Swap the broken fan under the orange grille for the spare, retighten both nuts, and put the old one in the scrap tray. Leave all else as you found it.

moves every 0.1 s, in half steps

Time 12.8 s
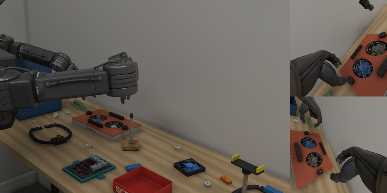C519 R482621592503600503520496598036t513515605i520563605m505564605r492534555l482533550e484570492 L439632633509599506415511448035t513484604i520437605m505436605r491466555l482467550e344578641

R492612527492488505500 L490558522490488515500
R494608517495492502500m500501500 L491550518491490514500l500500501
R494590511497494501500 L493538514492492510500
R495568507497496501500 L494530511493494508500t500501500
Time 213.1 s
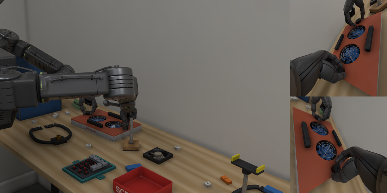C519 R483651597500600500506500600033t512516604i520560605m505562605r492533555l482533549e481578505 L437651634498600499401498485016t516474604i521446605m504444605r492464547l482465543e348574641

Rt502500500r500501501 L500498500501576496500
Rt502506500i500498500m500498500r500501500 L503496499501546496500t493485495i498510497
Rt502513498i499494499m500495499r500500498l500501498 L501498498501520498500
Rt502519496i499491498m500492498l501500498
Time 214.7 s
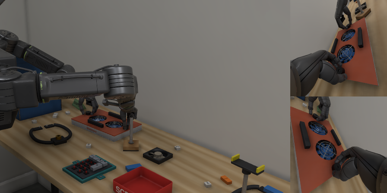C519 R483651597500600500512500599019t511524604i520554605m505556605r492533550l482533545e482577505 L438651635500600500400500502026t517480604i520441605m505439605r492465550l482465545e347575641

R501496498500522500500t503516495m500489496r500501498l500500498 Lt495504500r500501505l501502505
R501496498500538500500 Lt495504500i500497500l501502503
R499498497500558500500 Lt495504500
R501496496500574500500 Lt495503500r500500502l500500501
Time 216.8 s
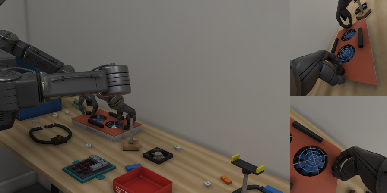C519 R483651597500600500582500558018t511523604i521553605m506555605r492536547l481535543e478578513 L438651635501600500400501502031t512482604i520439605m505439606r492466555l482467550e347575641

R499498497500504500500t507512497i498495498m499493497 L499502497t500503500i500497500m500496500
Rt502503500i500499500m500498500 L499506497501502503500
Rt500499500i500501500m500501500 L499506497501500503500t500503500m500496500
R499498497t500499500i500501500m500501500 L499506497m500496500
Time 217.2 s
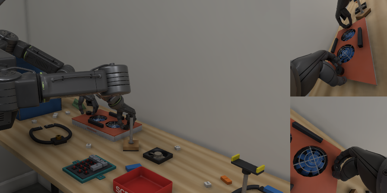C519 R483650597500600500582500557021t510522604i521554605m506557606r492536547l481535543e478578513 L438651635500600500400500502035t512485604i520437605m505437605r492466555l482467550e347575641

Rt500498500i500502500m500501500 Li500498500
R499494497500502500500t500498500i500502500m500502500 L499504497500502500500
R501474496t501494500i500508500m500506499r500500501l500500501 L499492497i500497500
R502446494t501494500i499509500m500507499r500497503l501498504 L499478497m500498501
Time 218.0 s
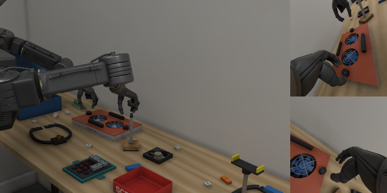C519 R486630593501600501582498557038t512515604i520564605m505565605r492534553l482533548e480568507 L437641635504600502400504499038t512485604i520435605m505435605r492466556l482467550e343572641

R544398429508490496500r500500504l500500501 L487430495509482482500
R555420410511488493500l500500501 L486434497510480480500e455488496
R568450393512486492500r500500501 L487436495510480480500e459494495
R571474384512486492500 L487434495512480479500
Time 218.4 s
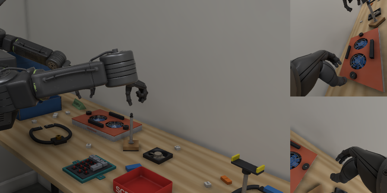C519 R494617581505600507578492562038t512515604i520564605m505565605r492534555l482534549e483562488 L435631635513599508402514489037t512485604i520436605m505436606r492466556l482467550e335570640

R572500382512484492500l501499501e501518355 L487436495512480479500
R571520384514484492500 L484438496512480479500
R565548394512486492500 L486440497510482480500
R559572405511488493500 L486442497509482482500
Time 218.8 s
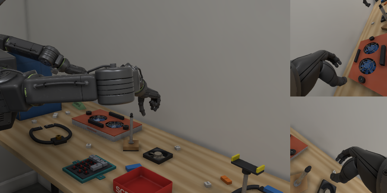C519 R508621560509598516571482568038t512515604i520564605m505565605r492534556l482533550e483567464 L433619635525595517407528478037t512485604i520436605m505436606r492466556l482467550e328571639

R546594423508490495500 L488448498508484484500
R536602439506494496500 L490456498507486486500
R524590458503496497500e494538476 L492466499507490488500
R514570473503498497500e498528489 L492474499505492491500
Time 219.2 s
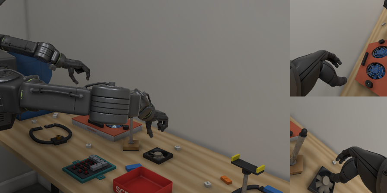C519 R514637550510597520568478570038t512515604i520564605m505565605r492534556l482533550e480576454 L432612635531592524411537473037t512485604i520436605m505436606r492466556l482467550e325572638

R506540485
R500518494 L496492499
hold
hold
hold
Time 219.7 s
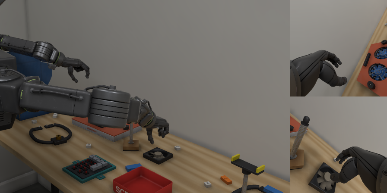C519 R514641549511597521567477570038t512515604i520564605m505565605r492534556l482533550e480578453 L432611635532591525412538472037t512485604i520436605m505436606r492466556l482467550e324572638

hold
hold
hold
R498496499
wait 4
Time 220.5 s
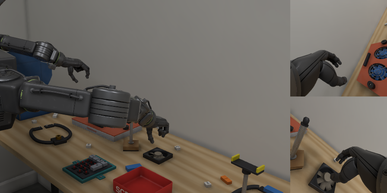C519 R514641549511597521567477570038t512515604i520564605m505565605r492534556l482533550e480578453 L432611635532591525412538472037t512485604i520436605m505436606r492466556l482467550e324572638

Rt500495501i500507500m500502500r500500501
Rt500480500i500523497m500515499r499500510l500499504
Rt499466493i498536490m499527496r497519535l499506524
Rt499463487i497534487m499539488r495554539l495534538
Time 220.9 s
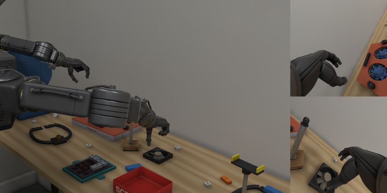C519 R514641549511597521567477570073t512497605i520586603m505578604r491535569l482531557e480578453 L432611635532591525412538472037t512485604i520436605m505436606r492466556l482467550e324572638

Rt499473486i498524487m498530489r497570522l492568519
Rt501486490i499512492r500556501l492564499
Rt501494494m499508494r502530490l496539484
Rt501498497r502513493
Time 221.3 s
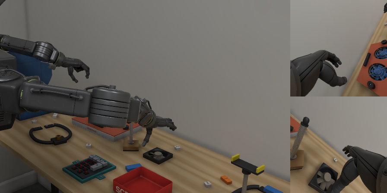C519 R514641549511597521567477570081t512469590i518609590m503609592r489607591l474601575e480578453 L432611635532591525412538472037t512485604i520436605m505436606r492466556l482467550e324572638

R500502500499500502500t500502501i500498502m500496503r501498502l502496504
R502510501499498508500t500508507i500492507m500489509r500489508l502496504
R504522501497496518500t500511509i500489509m500489509r500488509l501496504
R504536501498494529500t500510507i500489508m500495504r500495503l501496503
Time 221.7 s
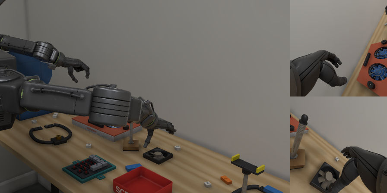C519 R515643549504598520568482571081t512477597i518601597m503600600r490599597l476597579e481578454 L432611635532591525412538472037t512485604i520436605m505436606r492466556l482467550e324572638

R506546500497494537500t500507504m500495502r500497502
R508552501498496533500t500499500i500497501m500497501
R508554501499498525500t500500499i500496501m500495502
R502552501501498515500t500498498i500499500m500499501
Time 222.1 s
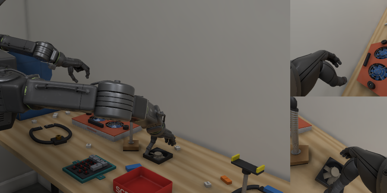C519 R516651549487597519568495573081t513480599i518596600m503596601r490597598l477592583e483577460 L432611635532591525412538472037t512485604i520436605m505436606r492466556l482467550e324572638

R501546498t500503501i500502499m500501500
R498528499t500506503i500499501m501500500
Rt500500501i500501500m500501500
R498502499t500501500m500499500
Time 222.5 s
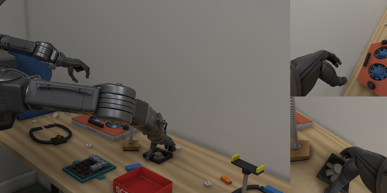C519 R516657549484597519568497574081t512483600i518596600m504596601r490597598l477592583e483579462 L432611635532591525412538472037t512485604i520436605m505436606r492466556l482467550e324572638

Rt500499499i500501500m499500500l499501499
hold
Rt500502502i500497502m500498502r500498502l499494504
Rt500504503i500494504m500496503r500495503l499494504
Ri500493504m500495503r500495503l500495503
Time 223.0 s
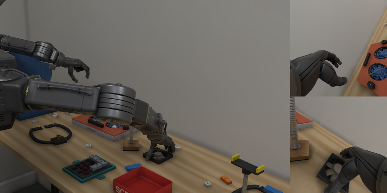C519 R516657549484597519568497574081t512484601i518594602m503594603r490595600l477586587e483579462 L432611635532591525412538472037t512485604i520436605m505436606r492466556l482467550e324572638

Rt500506502i500493503m500494502r500494502l500496502
Rt500506502i500494502m500494501r500494501l500496502
Ri500495502m500495501r500495501l500498501
Rt500502501i500497500m500494500r500494500l500498501
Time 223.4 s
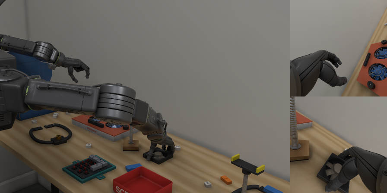C519 R516657549484597519568497574081t512490603i517584606m503587605r490588602l476582589e483579462 L432611635532591525412538472037t512485604i520436605m505436606r492466556l482467550e324572638

Rt500497499i500503499m500495500r500495500l500498501
Rm500495500r500495500
Rm500495500r500495500l500501499
Rm500495500r500495500
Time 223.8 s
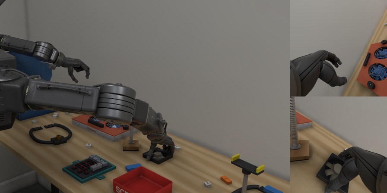C519 R516657549484597519568497574081t513488602i518587605m503581605r490581602l476581590e483579462 L432611635532591525412538472037t512485604i520436605m505436606r492466556l482467550e324572638

Rm500495500r500495500
Rm500495500r500495500
Rt500513503i500496501m500499500r500499500l500498501
Rt500520504i500493502m500499500r500499500
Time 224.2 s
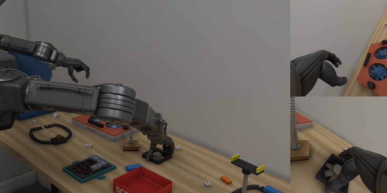C519 R516657549484597519568497574081t513487602i518587605m503578605r490577602l477580590e483579462 L432611635532591525412538472037t512485604i520436605m505436606r492466556l482467550e324572638

Rt500525504i500491502m500497500
Rt499520503m501493500r500496501
Rt498518503m501492500r500495501l500498501
Rt497518502
Rr501496500
Rt497518502
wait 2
Rt496517502r500495500
hold
R496500499
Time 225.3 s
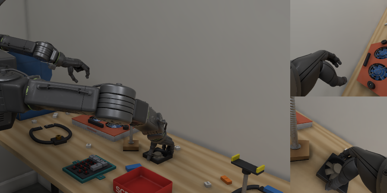C519 R516657549484597519568497574077t513492604i518582606m503580605r489579602l477579590e483579462 L432611635532591525412538472037t512485604i520436605m505436606r492466556l482467550e324572638

hold
hold
hold
hold
R499494497t496517502r501495501l501498501e500502500 L498492499e502490501
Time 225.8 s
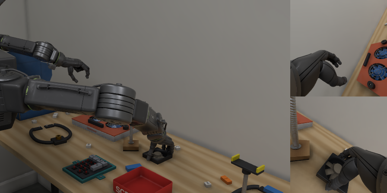C519 R515657549484597519568497574077t513492604i518582606m503580605r489579602l477579590e483579462 L432611635532591525412538472037t512485604i520436605m505436606r492466556l482467550e324572638

R499482497e500490500 L498480499e502478501
R499466497e500472500 L498464499e502462501
R498450499e501452503 L499450497e502450501
R498436499r501496500e500446500 L499438497e502446501
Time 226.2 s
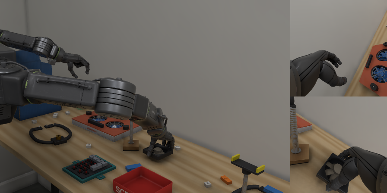C519 R516652549484597519568497574077t512492603i518582606m503580605r490580602l477579590e483576462 L432604635532591525412538472037t512485604i520436605m505436606r492466556l482467550e324566638

R498432499e500442500 L499434497e502444501
R498432499e500442500 L498434499e502442501
R498440499e501442503 L498440499e502442501
R498442499e500444504 L498444499e502444501
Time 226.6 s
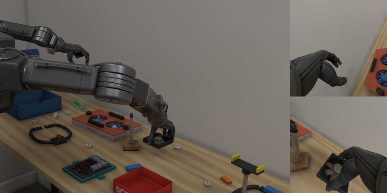C519 R516642549484597519568497574077t512492603i518582606m503580605r490580602l477579590e483566461 L432595635532591525412538472037t512485604i520436605m505436606r492466556l482467550e324557638

R498444499e500446504 L498446499e502446501
R498444499e501448503 L498446499e502446501
R498446499e501448503 L498446499e502446501
R498448499t498516503l499497501e500450504 L496446499e502448501
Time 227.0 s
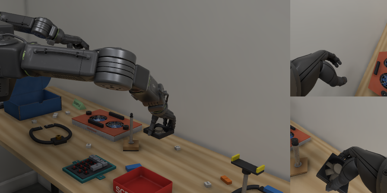C519 R516631549484597519568497574077t512492603i518582606m503580605r490580602l477579590e483556461 L432585635532591525412538472037t512485604i520436605m505436606r492466556l482467550e324547638

R498446499e500446504 L499444497e502446501
R496450499e501452503 L499450497e504452501
R496448499e501452503 L498450499e504450501
R496450499e500450504 L498450499e502448501
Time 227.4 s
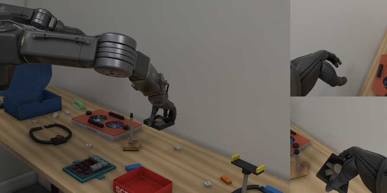C519 R516623549484597519568497574077t512491604i518581606m503580605r490579602l477579590e483548461 L432576635532592525412538472037t512485604i520436605m505436606r492466556l482467550e324539638

R498454499e502452505 L496454499e502450501
R498466499t499517503r500496500l500498501e501460509 L496466499e502456501
L496482499
hold
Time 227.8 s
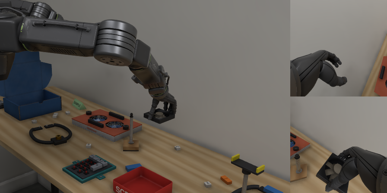C519 R516618549484597519568497574077t512491604i518581606m503580605r490579602l477579590e483541462 L431571635532591525412538472037t512485604i520436605m505436606r492466556l482467550e324531638

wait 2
L499496497
hold
R496496494
R491500478498502493500
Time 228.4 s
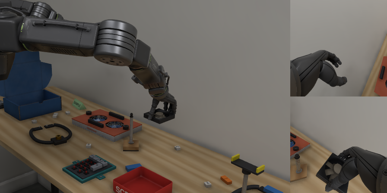C519 R516618549484597519568497574077t512491604i518581606m503580605r490579602l477579590e483541462 L432571635532591525412538472037t512485604i520436605m505436606r492466556l482467550e324531638

R485504454496502488500
R478508428494500481500
R471510406493500474500
R468512392492500469500
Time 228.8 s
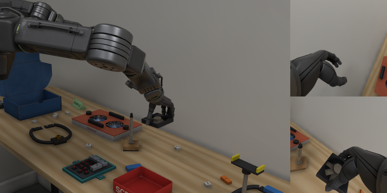C519 R513619539493598516567493573077t512491604i518581606m503580605r490579602l477579590e479543451 L432571635532592525412538472037t512485604i520436605m505436606r492466556l482467550e324531638

R466516385491500467500
R467516383491500467500
R465516382491500467500
R465516382490500469500
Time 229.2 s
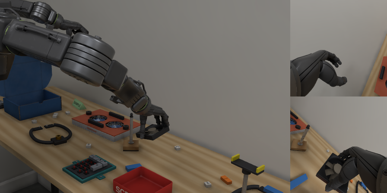C519 R509621522510599512566484574077t512491604i518581606m503580605r490579602l477579590e469545434 L432570634532591525412538472037t512485604i520436605m505436606r492466556l482467550e324531638

R467516383490500469500t499516503i499496501r500495501l501497501
R469516390490500469500
R471514400492500471500
R474512420494500476500r501497500l500498501
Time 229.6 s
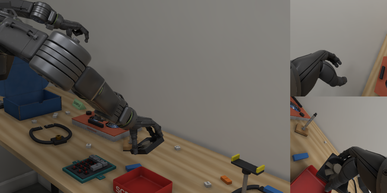C519 R504624500531595506562475574078t513491604i517582606m503580605r489579603l477578591e458543422 L432570634532591525412538472037t512485604i520436605m505436606r492466556l482467550e324531638

R480508439496500483500
R488506463497500490500
hold
R498500495
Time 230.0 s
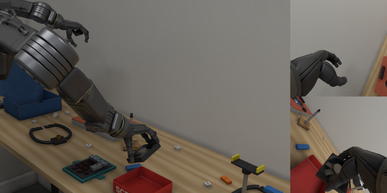C519 R502626492538592504560472575077t513491604i517582606m503580605r490579602l477578591e454541419 L432571634532591525412538472037t512485604i520436605m505436606r492466556l482467550e324531638

hold
Rt497517503i500496501
hold
R498504499502500507500
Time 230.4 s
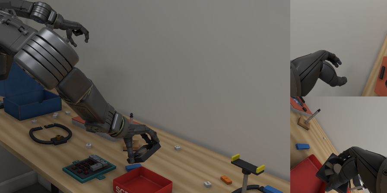C519 R502626492538592504560472575078t513491604i517582606m503580605r490579602l477578591e454541419 L432571635532591525412538472037t512485604i520436605m505436606r492466556l482467550e324531638

R501512498503500514500
R501522496505500526500
R503528497509500533500
R503532497509500538500
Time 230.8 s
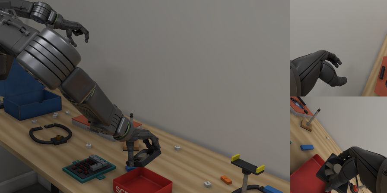C519 R502630491523597508564479574078t513491604i517582606m503580605r490579602l477578591e455542419 L432571635532591525412538472037t512485604i520436605m505436606r492466556l482467550e324531638

R504534495511500540500
R502538494511498540500
R501538496511498538500
R501538498511500534500
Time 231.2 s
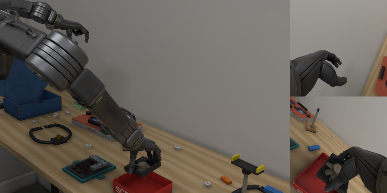C519 R502636491502599513566489574078t513491604i517582606m503580605r490579602l477578591e458543422 L432570634532591525412538472037t512485604i520436605m505436606r492466556l482467550e324531638

R499540502511500528500e528516528
R500540500507500522500
R505544498504500517500e544506542
R506550496501500513500
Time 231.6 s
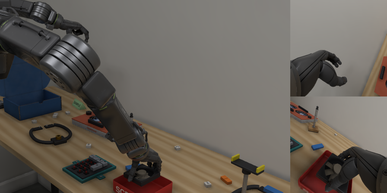C519 R502644491487597518568495574078t513491604i517582606m503580605r490579602l477578591e463545427 L432570634532591525412538472037t512485604i520436605m505436606r492466556l482467550e324530638

R503552497501500509500
R499550497
R496546499
R496538499
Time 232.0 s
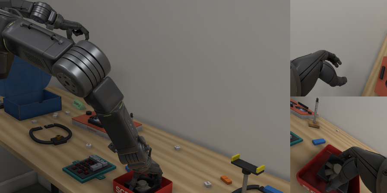C519 R502653491484597518568497574078t513491604i517582606m503580605r490579602l477578591e468549433 L432571635532591525412538472037t512485604i520436605m505436606r492466556l482467550e324531638

R498526499
hold
hold
hold
hold
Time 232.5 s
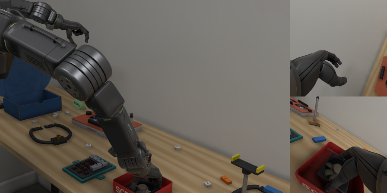C519 R502656491484597518568497574078t513491604i517582606m503580605r490579602l477578591e468552435 L432571635532591525412538472037t512485604i520436605m505436606r492466556l482467550e324531638

R496498499500502500500t498508502i500498500m500497500r500498500l500499500
R498498499500504500500t499500500i500499500m500499500r500500501l500501500
R498498499500502500500t500499500i500501500m500501500r500501500
R498494499500498500500i500503500m500502500r500502500l500502499
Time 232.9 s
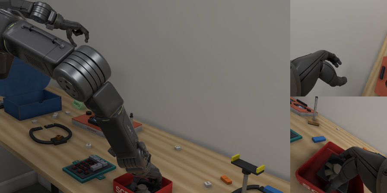C519 R502656491484597519569497573081t513488603i517582606m503580605r490580603l477578591e468552434 L432570634532591525412538472037t512485604i520436605m505436606r492466556l482467550e324531638

R497472501t500499500i500503499m500503500r500503500l500503499
R496446500499498497500i500503499m500503500r500503500l500504498
R489414496497500490500t500496498i500509496m500511498r500511498l500507497
R478398490494502481500t500498498l499511494
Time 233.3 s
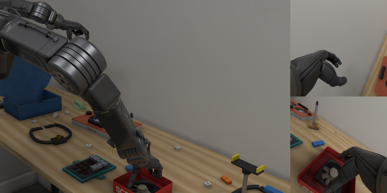C519 R502646490487598517568496573081t513487602i517586605m503588605r490587602l478582589e466547430 L432571635532592525412538472037t512485604i520436605m505436606r492466556l482467550e324531638

R473406488492502476500t500499499i500507497r500508498e430466429
R473428488491502473500e444474445
R480444490491502473500e460474464
R479450488490502469500l499503498e457480467
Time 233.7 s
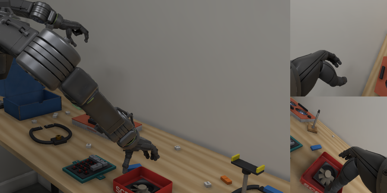C519 R498634488502599512568490573081t513486601i517588605m503592603r490592601l477589585e455542420 L431570634532591525412538472037t512485604i520436605m505436606r492466556l482467550e324531638

R473444486488502463500
R468436482488502459500
R465434480488502459500
R468442482488502463500
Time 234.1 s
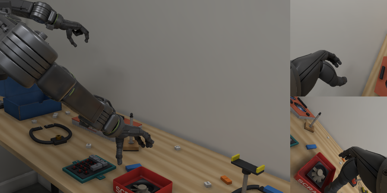C519 R495625485523597505566481573081t513486601i517588605m503592603r490592600l477590584e445539413 L432570634532592525412538472037t512485604i520436605m505436606r492466556l482467550e324531638

R475454486490502471500
R484470492493502480500
hold
R496494499500500496500
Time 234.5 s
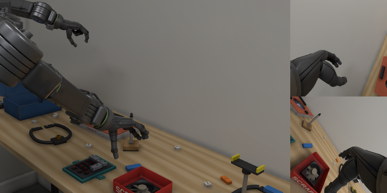C519 R492618484536593500563475573081t513486601i517588605m503592603r490592600l476591584e439538410 L432571635532592525412538472037t512485604i520436605m505436606r492466556l482467550e325531638

hold
hold
hold
hold
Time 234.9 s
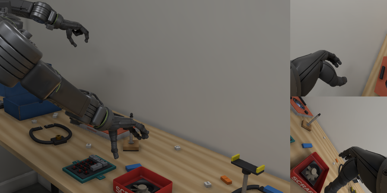C519 R492618483537593501563475573081t513486601i517588604m503592603r490592600l476591584e439538410 L432570634532591525412538472037t512485604i520436605m505436606r492466556l482467550e325531638

hold
hold
hold
hold
